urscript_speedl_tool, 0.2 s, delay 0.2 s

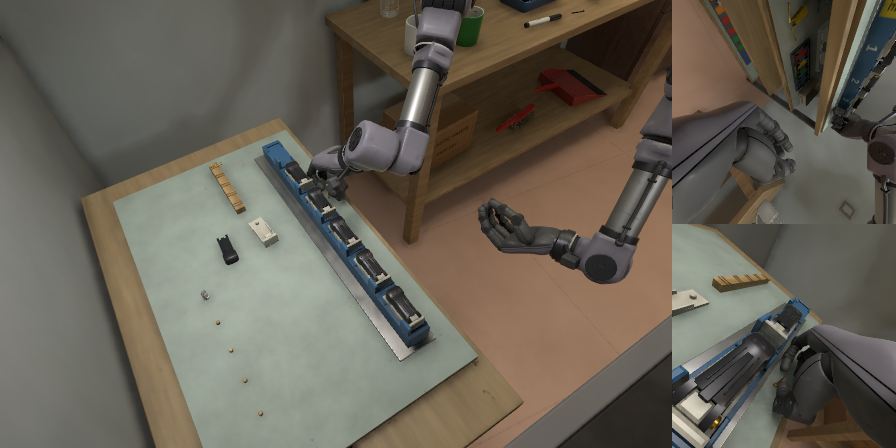R -53 694 638, -5 100 -1, -65 -3 76, 5, tips 15 32 109, 22 61 109, 5 44 74, -11 40 66, -27 37 60. L 274 666 553, -57 -40 71, 51 -86 -8, 10, tips 15 -34 124, 22 -59 125, 5 -59 125, -12 -60 122, -31 -61 110. Base. Camera 707, -4 78 62, 100 5 0

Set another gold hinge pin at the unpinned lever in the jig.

speedl(in_tool([0.000, -0.002, 0.001, 0.00, 0.00, 0.00]), a=5) # right
rq_move(243) # right
set_thumb([0.000, 0.000, 0.000]) # right
set_index([0.000, 0.000, 0.000]) # right
set_middle([0.000, 0.000, 0.000]) # right
set_ring([0.000, 0.000, 0.000]) # right
set_little([0.000, 0.000, 0.000]) # right
speedl(in_tool([0.000, 0.000, 0.000, 0.00, 0.00, 0.00]), a=5) # left
rq_move(230) # left
set_thumb([0.000, 0.000, 0.000]) # left
set_index([0.000, 0.000, 0.000]) # left
set_middle([0.000, 0.000, 0.000]) # left
set_ring([0.000, 0.000, 0.000]) # left
set_little([0.000, 0.000, 0.000]) # left
set_base([0.000, 0.000, 0.00])
